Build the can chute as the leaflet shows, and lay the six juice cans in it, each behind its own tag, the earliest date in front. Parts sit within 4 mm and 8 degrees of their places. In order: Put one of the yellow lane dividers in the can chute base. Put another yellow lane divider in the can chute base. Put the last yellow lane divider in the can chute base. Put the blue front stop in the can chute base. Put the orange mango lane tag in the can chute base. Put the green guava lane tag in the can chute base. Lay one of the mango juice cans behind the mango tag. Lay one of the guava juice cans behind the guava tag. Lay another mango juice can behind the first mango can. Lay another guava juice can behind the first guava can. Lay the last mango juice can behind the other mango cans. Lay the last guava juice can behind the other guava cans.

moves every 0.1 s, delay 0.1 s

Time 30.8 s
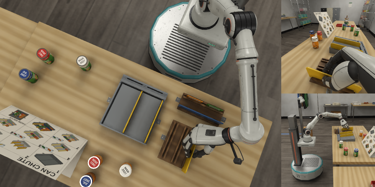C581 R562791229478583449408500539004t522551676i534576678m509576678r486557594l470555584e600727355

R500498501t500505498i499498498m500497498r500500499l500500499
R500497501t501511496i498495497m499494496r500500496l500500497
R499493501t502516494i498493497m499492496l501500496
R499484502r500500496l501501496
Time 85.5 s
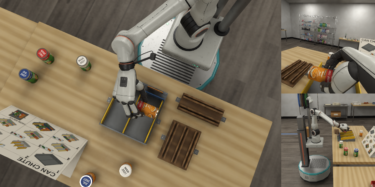C581 R506776280540581457464471411046t521531676i534598678m509600677r486560580l469560572e571700387

R500504501
hold
hold
R498500502500500499500
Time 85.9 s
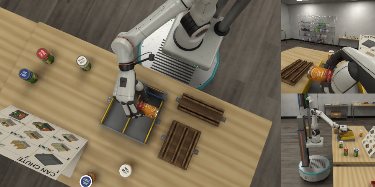C581 R506779281542580457462472412046t521531676i534598678m509600677r486560580l469559572e570700386

R497503503500500498500t503523495i498489498r499502499
R497513502500501498500
R499522501
R501524500
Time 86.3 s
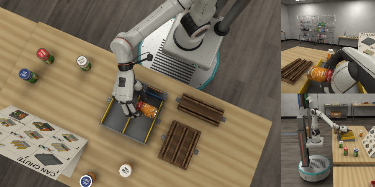C581 R505783281544579456461473412046t522531676i534598678m509600677r485561579l469560572e568700385

R501519500
R500512501
R500506501
R500502501
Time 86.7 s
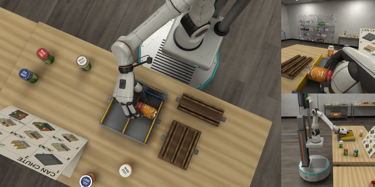C581 R505790281544579456461473412046t522531676i534598678m509600677r485561579l469560572e564700383

hold
hold
Rt501512498i499494499m500495499
Rt500499500i500499500m500499500
R501498500i500501500m500501500
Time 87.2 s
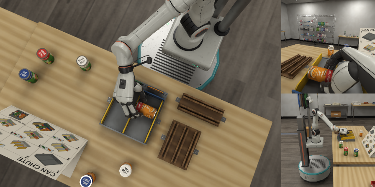C581 R505791281544579456461473412047t522531677i534598678m509600678r485561579l469560572e564700383

R501497500t500499500i500502500m500502500
R500495501t500499500i500503500m500503500
R500492501t500498500i500503500m500503500
R500484501t500493500i500510500m500508500r500498505l501498505
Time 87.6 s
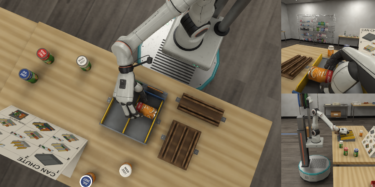C581 R505790281544579456461473412052t521529677i534601678m509602678r485561579l469560572e565700383

R500474500t500490500i500513500m500511500l500498504
R498467502501500502500r500497509l501497508
R494465504503501504500t500496500i500504500r500499506l500499505
R483469510506503507500r500500505l500500504
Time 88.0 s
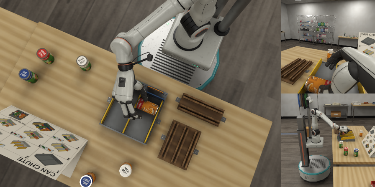C581 R505780281543579457461473412073t521519677i534613678m509613678r486559585l469557577e569700385

R471475515509504510500r500500503l501500502
R463482519510504512500r500500503l501500502
R460488521511504513500t500501500l501500502
R459493522512505513500r500499502l501500502
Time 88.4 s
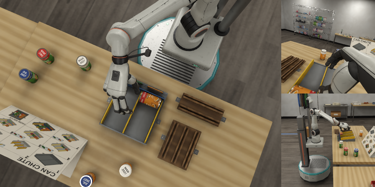C581 R493769288529589465460478411075t521518677i534614678m509614678r486558591l469556582e573700387

R461496520512505514500
R462499519512505515500r500499501l501499501
R463500519512506515500
R465502518512506514500
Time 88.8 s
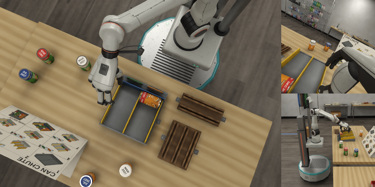C581 R474768297508598480457485411074t521519677i534614678m509614678r486557593l470556584e571700387

R465502518513505515500
R466503517512505515500
R466504517512505515500
R466505516513505514500
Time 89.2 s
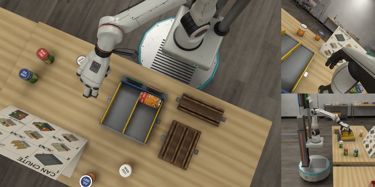C581 R457768306487599498452491413074t521519677i534614678m509614678r486557593l470555584e569700386

R466506516512505514500
R466506517512505515500
R466506517513505515500
R465507517513505515500
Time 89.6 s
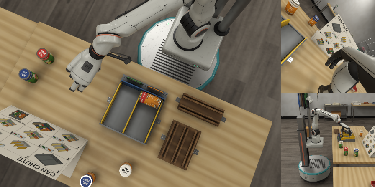C581 R441770315468593517446496416074t521519677i534614678m509614678r486557593l470555584e566700384

R464507517512505515500
R464508518512505514500
R465508518512504514500
R464508518512504514500
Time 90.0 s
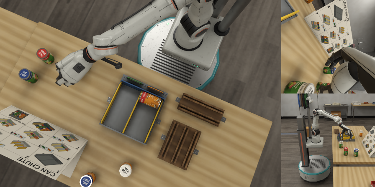C581 R424772323452580536440499420074t521519677i534614678m509614678r486557593l470555584e560701380

R464507517511504513500
R462508519511504513500
R459508521511504513500
R464508518510503511500
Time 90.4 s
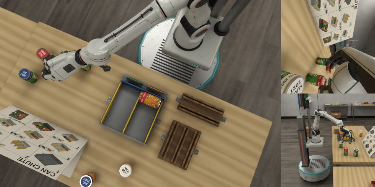C581 R406774332442563551434500425074t521519677i534614678m509614678r486557593l470555584e551703375

R473506513507502508500
R485503508504501505500
R495501504
R501501501501500501500
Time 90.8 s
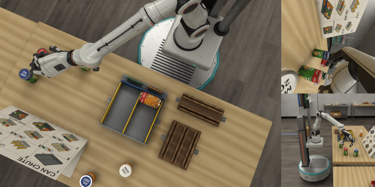C581 R394776338437551559431500427074t521519677i534614678m509614678r486557593l470555584e542706372

hold
hold
hold
R498506504t500503500i500497500m500497500
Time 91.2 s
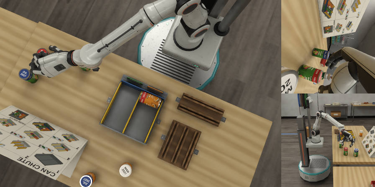C581 R394776338437550559431500427074t521519677i534614678m509614678r486557593l470555584e542706372

R496516507t500505500i500495500m500495500
R493529509t500505500i500494500m500495500
R492536509t500504500i500494500m500495500
R494534507t500504500i500494500m500495500
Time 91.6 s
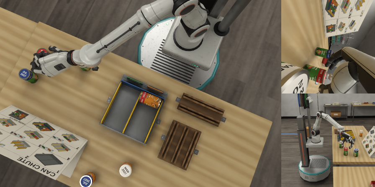C581 R392783341437550559431500427065t521523677i534609678m509610678r486557593l470555584e539707371

R497520504t500504500i500494500m500495500
R500509502t500504500i500494500m500495500
Rt500504500i500494500m500495500
Rt500504500i500499500m500495500
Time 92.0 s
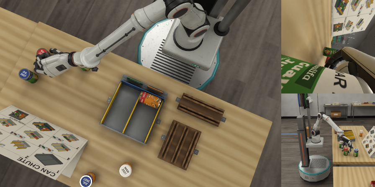C581 R389794343437550559431500427054t522528677i534602678m509603678r486557593l470555584e534710370

Rt499500500m500495500
Rt500502499i500497499m500499499
Rt501510498i499492498m500496498r500500498l500500499
Rt501519496i499489498m499493497r500500496l501500496
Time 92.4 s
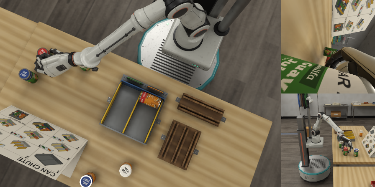C581 R389794343437550559432500427050t521528677i534599678m509600678r486557593l470555584e534710370

Rt502524495i499488498m499490497r500500496
R501496500r500500496l501501496
R501492500m500490497r500500496l501501496
R501484499499500499500i498488497r500501496
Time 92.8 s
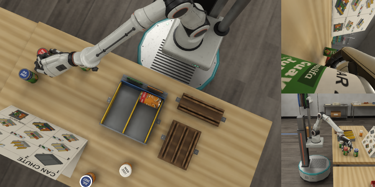C581 R389793343437550559432500427047t522530676i534598678m509599677r486557588l470556579e534710370

R504477498498500497500t501523495r500501496l500501497
R510474492497499495500r500501496l500501497
R516476486495498493500
R520480481494498491500r500501497l500501497
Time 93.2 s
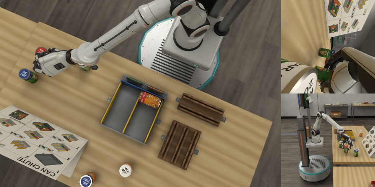C581 R392785340439556557432501426047t522530676i533598678m509599677r486558583l470557575e538708371

R522484479493498490500
R524488477493498489500i499488497r499502498l500501498
R526490475492498488500
R528491473490498487500
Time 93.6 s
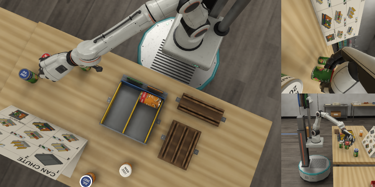C581 R402780330447570549435504424047t522530676i534598678m509599677r486559580l469559573e544705373

R530492474490497485500r500502499l500501500
R533492475489497484500
R534492477489497484500
R535493480489497483500
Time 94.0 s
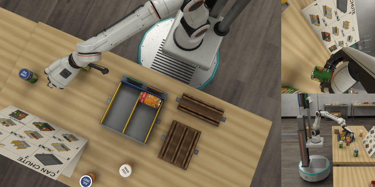C581 R416778318462586535440506420047t521530676i534598678m509599677r486561580l469560572e547704373

R534495482489497483500
R535495484489497483500
R536495486489497483500
R536495488489497483500
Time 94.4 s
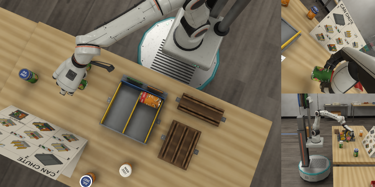C581 R432776309482597519446507416047t521530676i534598678m509599677r486561580l469560572e549703375

R537496490490498484500
R538497491490498483500
R539497492490497483500
R541497492489497483500
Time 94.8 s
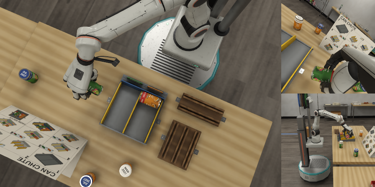C581 R450774303505600504452506413047t521530676i534598678m509599677r486561580l469560572e551703377

R542499492489497483500
R544500492490497482500
R546502491491497483500
R547505491491497483500
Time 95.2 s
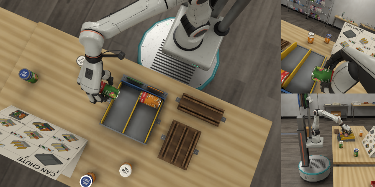C581 R469774298528595489457502410047t521530676i534598678m509599677r486561580l469560572e554702379

R538507493493498487500
R526510496495499490500
R515509498497499493500
R508508500498499495500
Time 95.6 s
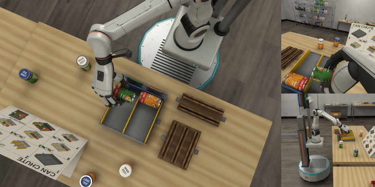C581 R484777295543588481460500408047t521530676i534598678m509599677r486561580l469560572e558701381

R503504501t503523495
hold
hold
R501503499500501499500
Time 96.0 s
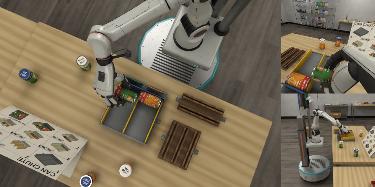C581 R486778294546587480461500408047t521530676i534598678m509599677r486561580l469560572e557701380

R501507497500502498500
R500516497
R500523499
R500523501
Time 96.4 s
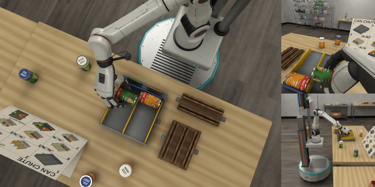C581 R486784293547586480459501409047t521530676i534598678m509599677r486561580l469560572e556701380

R501519501499500500500
R501512501
R500508501
hold
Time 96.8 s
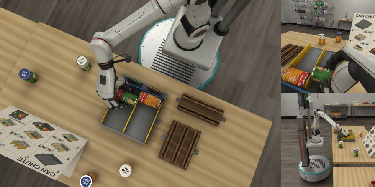C581 R486792293548585479459500409047t521530676i534598678m509599677r486561580l469560572e553702379

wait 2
Rt502512498i499494499m500495499
Rt499500500i500499500m500499500
R501499500t500499500i500501500m500501500
R501497500t500499500i500502500m500502500
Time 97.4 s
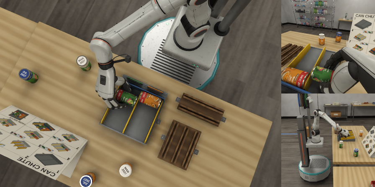C581 R486792293547586479459500409049t521528677i534598678m509599678r486561580l469560572e553702378

R501495501t500499500i500502500m500502500
R501492501t500498500i500503500m500503500
R500485500t500492500i500510500m500509500r500497504l501497503
R500477499t500490500i500513500m500512500r500496505l500498504
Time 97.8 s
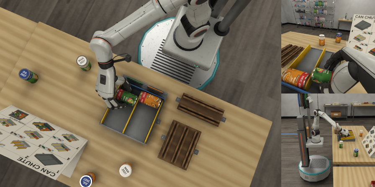C581 R486789293547586479459500409055t521526677i534602678m509603678r486561580l469560572e554702379

R502467498502500503500t500493500r500498508l501497508
R503461494503500507500t500498500r500499506l501499505
R505463483505500510500
R507471472506500513500r500500503l501500502
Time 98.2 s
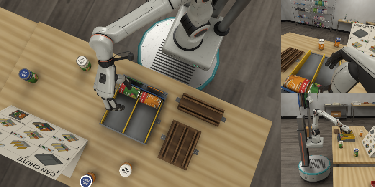C581 R486775291541589482459500409074t521518677i534614678m509614678r486557589l469556580e559701381

R508478465507499515500r500500503l500500502
R508483463507499516500r500500503l500500502
R508489463506500517500r500500503l500500503
R509492463506500517500
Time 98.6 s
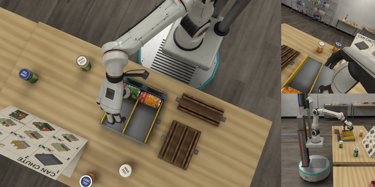C581 R488767277520598493460502408074t521519677i534614678m509614678r486557592l469556582e563700380

R509494463506500517500
R508496464506500517500l501499501
R508497465506500517500
R508498465507499517500
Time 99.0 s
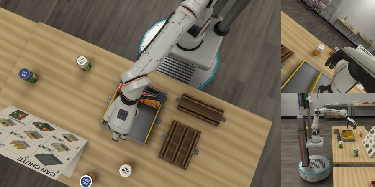C581 R490764261495600503459501409074t521519677i534614678m509614678r486557594l470555585e563701376

R507501466507499517500
R507502466506500517500
R508502466506500517500
R508502466507499517500
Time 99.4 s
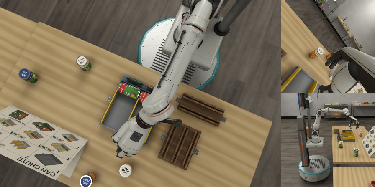C581 R492764246470594514459500409074t521519677i534614678m509614678r486557594l470555585e562703366

R507503466507499517500
R507504465507500517500
R507506465507500517500
R507508464507499517500
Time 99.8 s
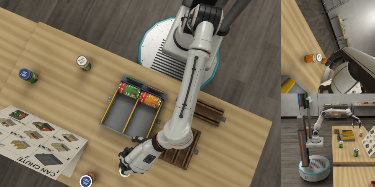C581 R494765231448582524459500409074t521519677i534614678m509614678r486557594l470555585e562708351

R506510464508499517500
R506513464508500516500
R505519465507500516500
R504523469506499515500
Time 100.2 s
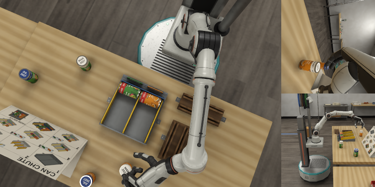C581 R496768215430564532459500409074t521519677i534614678m509614678r486557594l470555585e564719332

R503523480505499512500
R501519491504499508500
R499510498
hold
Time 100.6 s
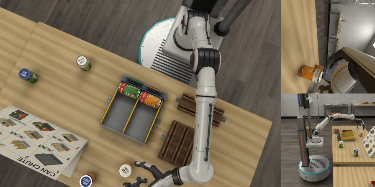C581 R497776207421550535460500408074t521519677i534614678m509614678r486557594l470555585e566731320

hold
R499499502500500500500
hold
R499501502t500503500i500497500m500497500
R496506503t500505500i500495500m500495500
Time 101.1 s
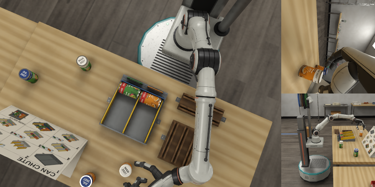C581 R497777207421550535460500408074t521519677i534614678m509614678r486557594l470555585e566731319

R491514504t500505500i500494500
R486526506t500504500i500494500m500495500
R484536508499500500500t500504500i500494500m500495500
R488532507t500504500i500494500m500495500
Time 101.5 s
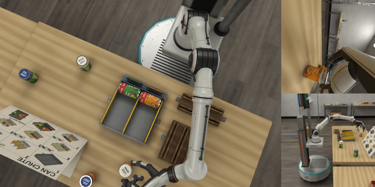C581 R492786209421550535460500408061t521524677i534606678m509607678r486557594l470555585e565731319

R493520504t500504500i500494500m500495500
R497509502t500504500i500494500m500495500
Rt500504500i500494500m500495500
R500499502t500499500i500499500m500495500
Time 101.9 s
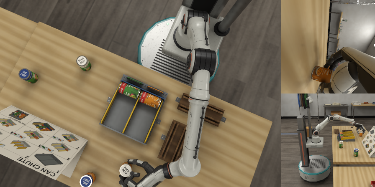C581 R490794210420550535460500408050t521528677i534599679m509601678r486557594l470555585e563731319

Rt500501500i499497499m499500500
Rt501510499i499494499m499497499r500500498l500501498
Rt501520497i499490498m500494498r500500496l501500496
Rt502525495i499488497m500490497r500500496l501501496
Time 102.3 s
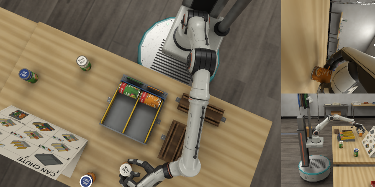C581 R490794210421550535460500408048t521529677i534598678m509599678r486557593l470556584e563731319

Rr500500496l501501496
R499496501t502525495i498486497m499489497r500500496l501501496
R500493501r500500496
R500484504499500498500r500501496l500501497
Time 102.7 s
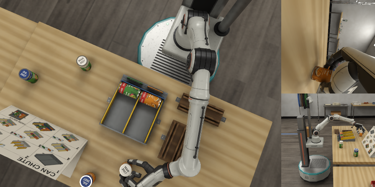C581 R490793210421550535460500408047t521530677i534597678m509598678r486557587l471557578e563731319

R502476509498500495500r499501496l500501497
R503469520495500490500
R505468528493500485500t502525494r499501497l500501497
R506468533492500482500
